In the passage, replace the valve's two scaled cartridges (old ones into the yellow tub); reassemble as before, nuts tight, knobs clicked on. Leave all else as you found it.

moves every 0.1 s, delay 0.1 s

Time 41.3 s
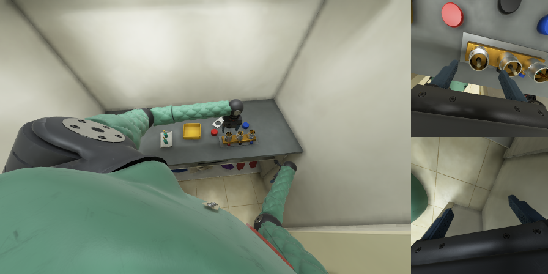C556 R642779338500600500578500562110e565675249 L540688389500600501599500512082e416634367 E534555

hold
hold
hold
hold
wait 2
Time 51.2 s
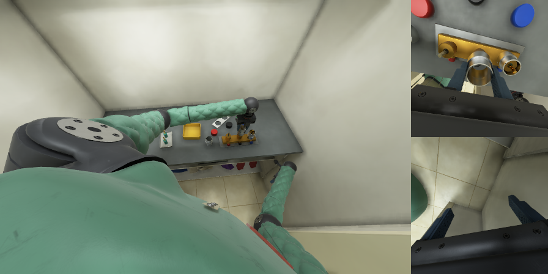C556 R641779338500600500578500562110e564675248 L560682391500600500600500509046e436636371 E534555

L501477515500513500500e506484514
L502492525500517500500e508485512
L502506532500518500500
L502513536501518500500
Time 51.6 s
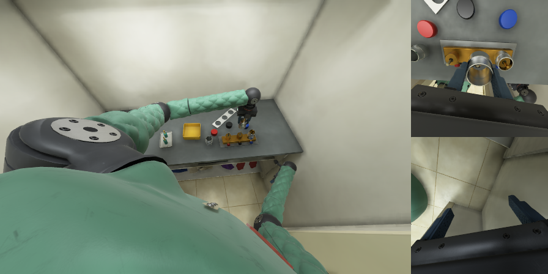C556 R641779338500600500578500562110e564676248 L561677399500600500599500490046e437631375 E534555

L501519536501519500500
L502519535500519500500
L501521533500519500500
L501523532501519500500
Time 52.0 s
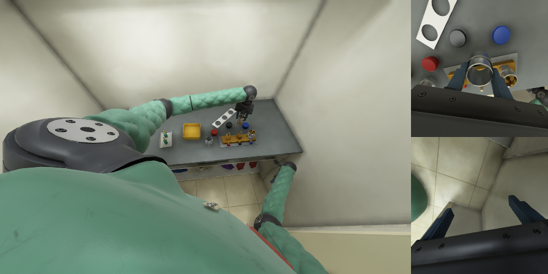C556 R641779338500600500578500562110e564675248 L562687417500600499591500459046e441626378 E534555

L502523531501518499500
L502524530501519500500
L501525528501519500500
L501524526501518500500
